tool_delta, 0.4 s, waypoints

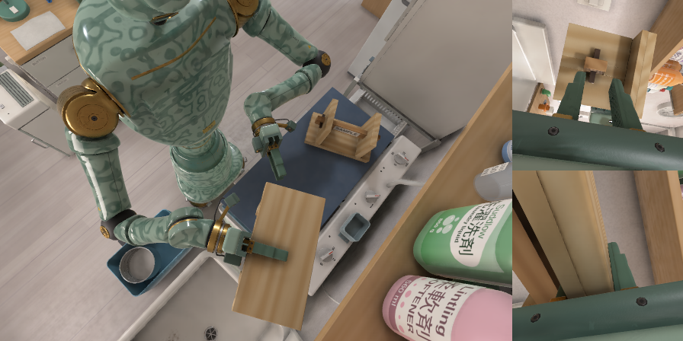R 92 546 -20, 96 0 -27, 0 -100 0, 26. L 110 617 181, 29 1 -96, 0 -100 -1, 30. Base. Camera 1776, 7 95 29, 100 -7 0

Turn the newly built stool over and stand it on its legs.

R591435519499503501490 L662526469499539500500 B500500500
